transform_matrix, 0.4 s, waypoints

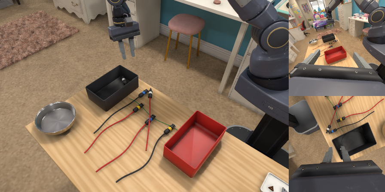R 371 -609 167, 10 25 -96, 94 -35 0, 29. L 467 24 280, -23 -92 -31, -91 31 -26, 110. Camera 843 -87 657, -51 -47 -72, -67 74 -1
right matrix: 0.336 0.937 0.096 0.371 0.904 -0.349 0.247 -0.609 0.265 0.003 -0.964 0.167; gripper: 0.029
left matrix: -0.335 -0.913 -0.232 0.467 -0.219 0.315 -0.923 0.024 0.916 -0.258 -0.306 0.280; gripper: 0.110

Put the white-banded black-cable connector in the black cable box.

right matrix: 0.371 0.923 0.103 0.370 0.888 -0.385 0.251 -0.602 0.272 -0.002 -0.962 0.167; gripper: 0.023
left matrix: -0.335 -0.913 -0.232 0.467 -0.219 0.315 -0.924 0.024 0.916 -0.259 -0.305 0.280
